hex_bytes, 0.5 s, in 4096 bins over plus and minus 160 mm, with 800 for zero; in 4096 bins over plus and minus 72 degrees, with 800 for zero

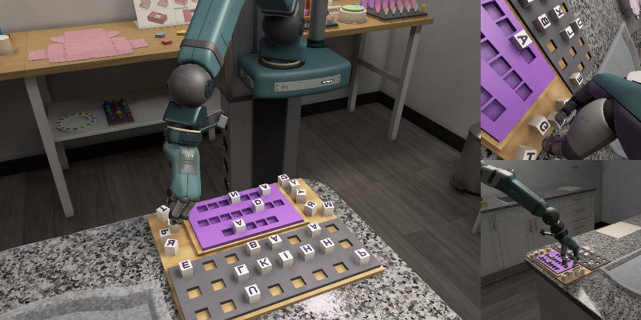R -129 501 603, -41 90 17, 26 29 -92, 14, tips 15 27 124, 15 68 125, 6 44 74. Base. Camera 561, 0 54 84, 100 0 0

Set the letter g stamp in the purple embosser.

86F86C92F8077FF802E4E7FE8348008037C3801800800800800800800
